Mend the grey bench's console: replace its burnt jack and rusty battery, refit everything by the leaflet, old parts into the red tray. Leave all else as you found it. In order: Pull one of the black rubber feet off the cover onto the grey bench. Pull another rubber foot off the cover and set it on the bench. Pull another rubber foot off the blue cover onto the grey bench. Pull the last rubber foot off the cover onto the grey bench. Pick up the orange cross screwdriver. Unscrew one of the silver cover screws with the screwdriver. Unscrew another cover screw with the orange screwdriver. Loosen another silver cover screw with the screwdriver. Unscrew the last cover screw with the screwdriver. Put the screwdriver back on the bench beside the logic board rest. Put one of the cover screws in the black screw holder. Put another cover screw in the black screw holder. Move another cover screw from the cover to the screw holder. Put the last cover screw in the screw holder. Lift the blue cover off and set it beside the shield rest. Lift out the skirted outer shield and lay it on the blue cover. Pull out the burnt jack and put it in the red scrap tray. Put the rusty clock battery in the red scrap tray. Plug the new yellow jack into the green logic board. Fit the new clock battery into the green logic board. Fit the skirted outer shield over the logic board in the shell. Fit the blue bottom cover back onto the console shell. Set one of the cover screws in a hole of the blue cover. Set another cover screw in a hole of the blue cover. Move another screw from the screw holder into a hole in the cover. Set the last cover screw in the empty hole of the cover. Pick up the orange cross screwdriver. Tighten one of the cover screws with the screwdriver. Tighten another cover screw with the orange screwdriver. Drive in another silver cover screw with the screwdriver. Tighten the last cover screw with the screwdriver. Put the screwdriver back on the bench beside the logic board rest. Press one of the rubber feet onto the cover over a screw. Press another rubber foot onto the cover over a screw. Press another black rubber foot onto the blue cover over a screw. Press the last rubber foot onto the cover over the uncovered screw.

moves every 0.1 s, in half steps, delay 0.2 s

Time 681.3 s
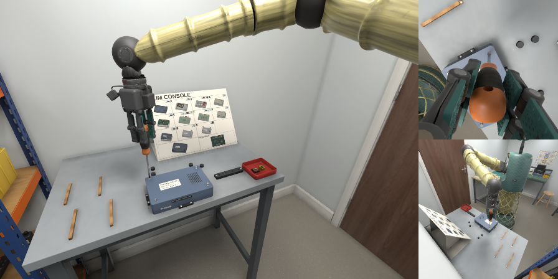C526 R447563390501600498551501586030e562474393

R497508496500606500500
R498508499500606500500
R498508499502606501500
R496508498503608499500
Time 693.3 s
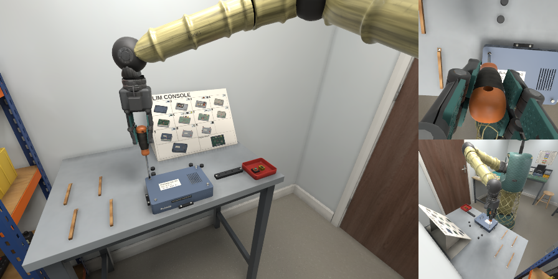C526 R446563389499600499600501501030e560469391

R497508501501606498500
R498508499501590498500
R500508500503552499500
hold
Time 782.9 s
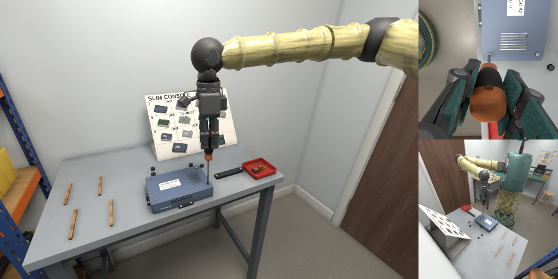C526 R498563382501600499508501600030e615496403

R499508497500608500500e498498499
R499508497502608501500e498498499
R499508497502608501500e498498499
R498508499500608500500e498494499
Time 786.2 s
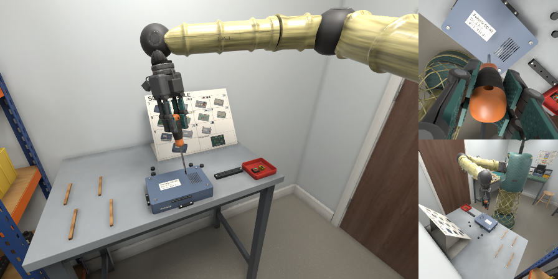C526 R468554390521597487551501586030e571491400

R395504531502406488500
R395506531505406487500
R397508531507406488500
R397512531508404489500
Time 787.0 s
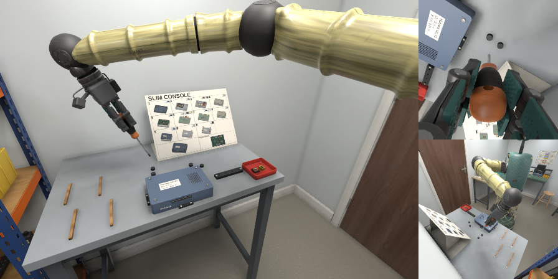C526 R426557402531591529429501571030e528491381

R441524518516396499500
R456528515514400503500
R475540509512418504500
R489556503509442505500
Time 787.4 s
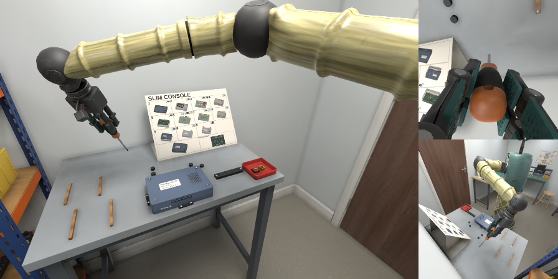C526 R408563408497585553400501494030e529492382

R496564500505468503500
R500562500
R501548498
R501532498499498502500
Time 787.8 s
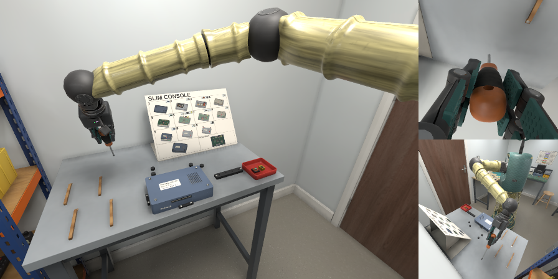C526 R405575409477582553409501459030e534497386

R501514498
R503504499500500500500
hold
hold
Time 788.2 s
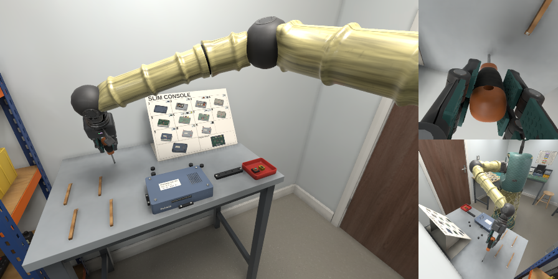C526 R406581409476582552409500458030e534499386

R502502496500500500507
R504506493498500499500e501510503
R509516482495500497500
R513530471493500496500
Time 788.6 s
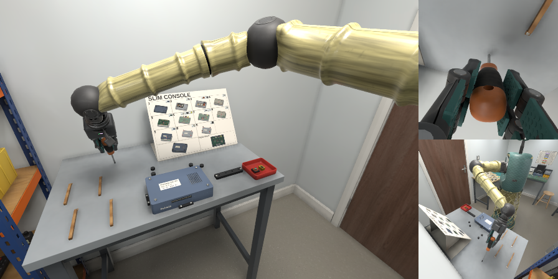C526 R406581408476582553409500458030e534500386

R514538465489500494500
R517544464486500492500
R515550467481500492500
R514554469478502491500
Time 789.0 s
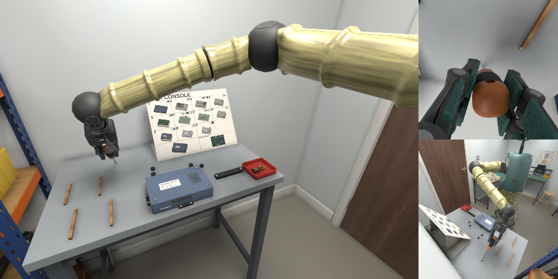C526 R408587402477584549409500458032e535502387

R511558474476502490500
R509558480477500488500
R508556484476500490500
R506548489478500491500
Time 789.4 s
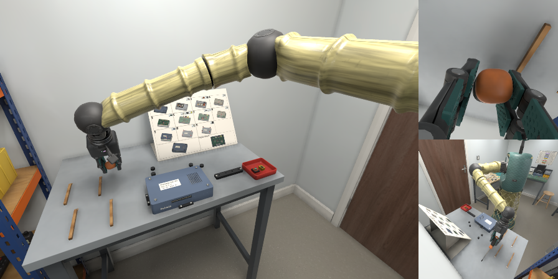C526 R411598396483591538409500459033e534508387

R504540493480500491500e492540498
R501534494481500492500e493540496
R501524498487500495500
R500512500491500495519
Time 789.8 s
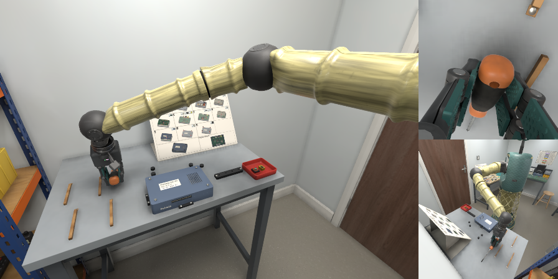C526 R412608394489597523409500459032e532517386

hold
hold
hold
hold
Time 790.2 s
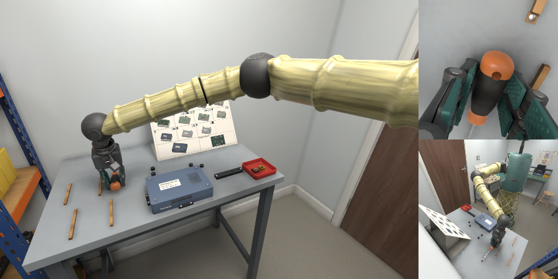C526 R412611394492598518409500458051e531518386

hold
hold
R500488500
R500474500
R501458498
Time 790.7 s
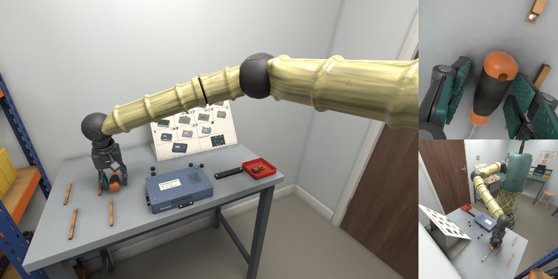C526 R412610394492598518409500459051e532518386

R504450500498500499500
R524446510495500497500
R552450521493500496484
R584464533491498495500
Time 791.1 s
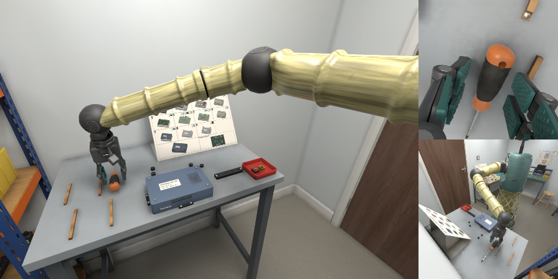C526 R413601394492598517409500459051e535512388

R605476542491498495500
R612490546493500496500
R613494544493500496500
R616498546493500496500e608502535
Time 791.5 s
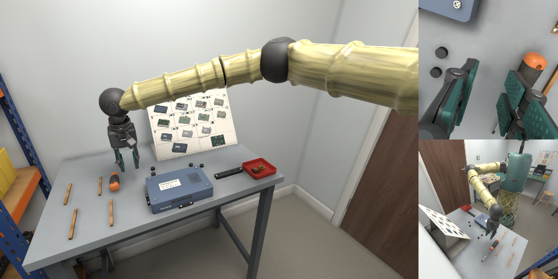C526 R432594402495599512409500458035e554508397

R618500547493500496500
R618504547493500496500
R613506547493500496500
R612510546493500496500
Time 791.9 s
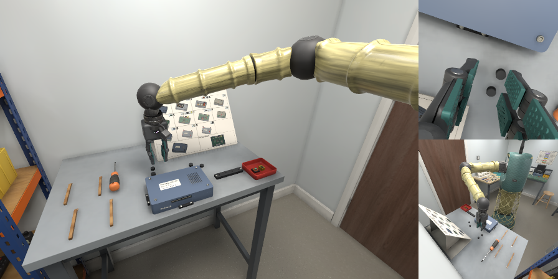C526 R456594412496600507409500458035e578508403

R611512543493500496500
R604518539494500494500e586514505
R588526535494500494500
R554540522
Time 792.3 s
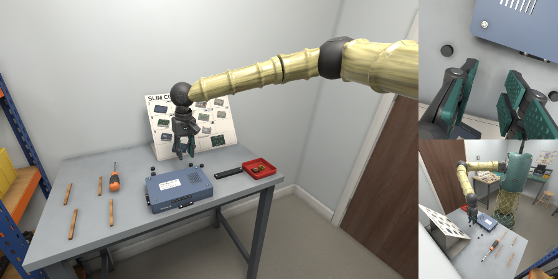C526 R480596422498600502409499458035e598509405

R525546509
R506532501
hold
hold
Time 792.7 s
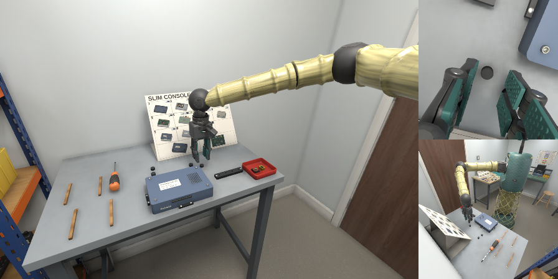C526 R490604426500600500409500458035e604512406

hold
hold
hold
hold
R497498496
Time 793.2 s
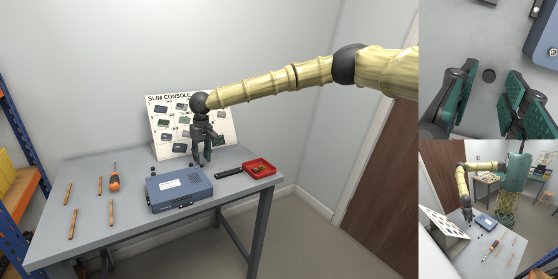C526 R491605426500600500409500458035e603512406

hold
R498498499
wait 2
R501512498
R501526498
